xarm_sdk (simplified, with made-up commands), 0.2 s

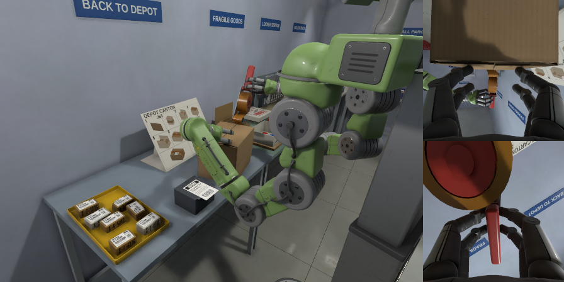R 674 -246 375, 89 46 0, -40 78 48, 15, tips 18 -17 146, 18 14 146, -18 16 146, -18 -15 146. L 516 69 221, 42 -80 -42, 89 46 0, 73, tips 18 46 147, 18 -44 147, -18 -46 147, -18 46 147. Base. Camera -195 672 614, 72 -56 -41, -61 -79 3
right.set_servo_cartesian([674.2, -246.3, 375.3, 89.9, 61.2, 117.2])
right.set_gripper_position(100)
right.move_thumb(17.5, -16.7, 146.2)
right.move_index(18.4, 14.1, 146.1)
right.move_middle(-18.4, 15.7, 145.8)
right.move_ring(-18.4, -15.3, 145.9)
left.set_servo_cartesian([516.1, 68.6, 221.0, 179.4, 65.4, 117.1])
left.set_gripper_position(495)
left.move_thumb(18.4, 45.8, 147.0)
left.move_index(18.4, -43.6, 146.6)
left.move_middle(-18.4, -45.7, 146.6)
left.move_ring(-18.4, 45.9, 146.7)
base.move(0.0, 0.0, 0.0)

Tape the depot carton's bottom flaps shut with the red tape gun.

right.set_servo_cartesian([654.3, -206.3, 386.2, 88.8, 72.4, 116.2])
right.set_gripper_position(2)
right.move_thumb(17.9, 16.5, 127.0)
right.move_index(18.4, -25.6, 120.8)
right.move_middle(-18.4, -24.8, 119.1)
right.move_ring(-18.4, 25.0, 119.0)
left.set_servo_cartesian([516.5, 69.1, 213.7, 179.6, 64.7, 117.4])
left.set_gripper_position(592)
left.move_thumb(19.5, 50.5, 146.1)
left.move_index(18.4, -52.9, 146.9)
left.move_middle(-18.4, -45.9, 146.5)
left.move_ring(-18.4, 45.8, 146.6)
base.move(0.1, 0.2, 0.0)
